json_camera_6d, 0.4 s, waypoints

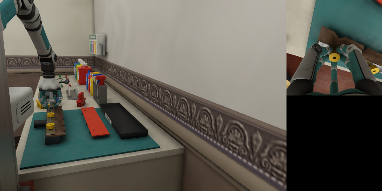R -491 53 1184, -3 97 23, -14 22 -97, 27, tips 0 -21 146, 21 -6 146, 13 18 147, -13 17 146, -20 -8 147. Camera 411, 3 -97 -23
{"arm": {"position": [-0.491, 0.053, 1.184], "rotation": [0.990, 0.063, -0.125, -0.136, 0.221, -0.966], "gripper": 0.027, "thumb": [0.000, -0.021, 0.146], "index": [0.021, -0.006, 0.146], "middle": [0.013, 0.018, 0.147], "ring": [-0.013, 0.017, 0.146], "little": [-0.020, -0.008, 0.147]}}

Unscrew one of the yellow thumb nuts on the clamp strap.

{"arm": {"position": [-0.491, 0.045, 1.182], "rotation": [0.841, 0.148, -0.520, -0.540, 0.179, -0.822], "gripper": 0.034, "thumb": [0.000, -0.026, 0.146], "index": [0.026, -0.008, 0.146], "middle": [0.016, 0.022, 0.146], "ring": [-0.016, 0.022, 0.146], "little": [-0.025, -0.009, 0.146]}}
